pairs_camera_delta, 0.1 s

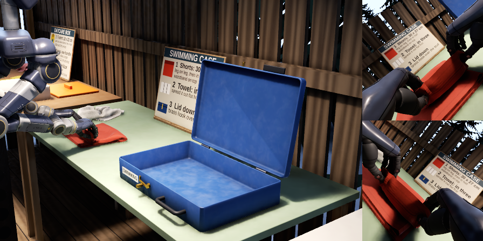R -421 74 2140, 31 67 67, 45 -73 52, 0, tips 17 46 121, 21 61 127, 4 56 125, -13 53 122, -28 54 110. L -502 41 2255, 54 77 35, -81 58 -2, 1, tips 17 -44 122, 22 -62 127, 4 -59 126, -13 -55 122, -28 -56 110. Base. Camera 716, -1 -96 -28

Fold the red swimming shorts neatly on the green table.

R: position x=-1 y=+0 z=-1 rotation rx=-0.5 ry=-0.1 rz=+0.5 grip=+32 thumb thumb_x=-1 thumb_y=-27 thumb_z=+3 index index_x=+0 index_y=+13 index_z=-1 middle middle_x=+0 middle_y=+14 middle_z=+0 ring ring_x=+0 ring_y=+18 ring_z=+0 little little_x=+0 little_y=+21 little_z=+0 | L: position x=-2 y=+0 z=+0 rotation rx=+0.0 ry=-0.1 rz=+0.5 grip=+31 thumb thumb_x=-2 thumb_y=+25 thumb_z=+3 index index_x=-1 index_y=-12 index_z=-1 middle middle_x=+0 middle_y=-14 middle_z=+0 ring ring_x=+1 ring_y=-15 ring_z=+0 little little_x=-1 little_y=-19 little_z=+0 | base forward=+0 left=+0 turn_left=+0.0
